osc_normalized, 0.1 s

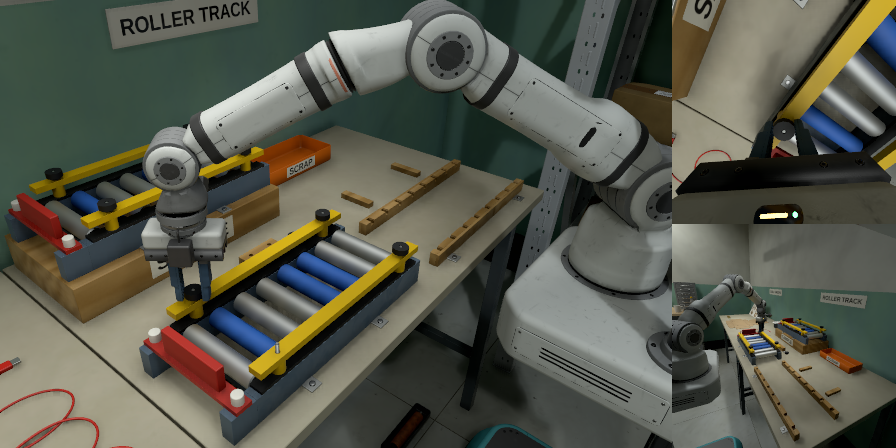R 526 509 102, 0 1 -100, -73 -69 0, 29. Base. Camera -51 850 622, 55 -65 -52, -75 -66 2

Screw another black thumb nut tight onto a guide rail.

[0.000, 0.000, 0.000, -0.002, -0.002, -0.167, 0.65, 0.000, 0.000, 0.000]
